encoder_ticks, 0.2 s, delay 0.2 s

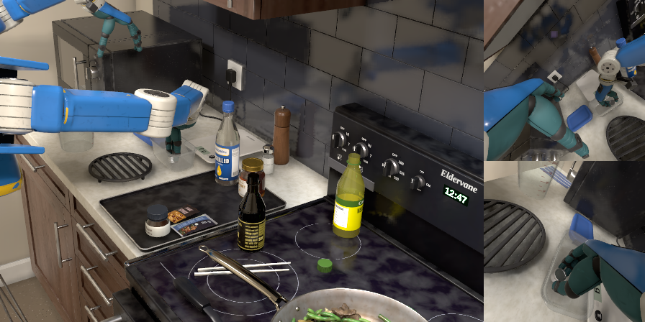R joints 74 18 -75 49 101 -58 -33, 629 60 26, -16 -14 -98, 28 94 -18, 23, tips 15 27 124, 21 67 125, 4 63 125. L joints 70 66 -37 122 69 -98 64, 530 169 333, 0 0 -100, -100 0 0, 96, tips 15 12 123, 21 -106 124, 4 -106 125. Torso joints 710. Camera -281 -1404 855, 56 70 -44, 79 -61 3
2894,2249,1197,2605,3193,1387,1669,23,15,27,124,21,67,125,4,63,125,2842,2796,1626,3436,2836,930,2772,96,15,12,123,21,-106,124,4,-106,125,710

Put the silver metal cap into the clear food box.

2886,2246,1196,2605,3187,1398,1669,28,15,24,124,21,70,125,4,67,125,2841,2796,1626,3436,2836,930,2772,96,15,12,123,21,-106,124,4,-106,125,710
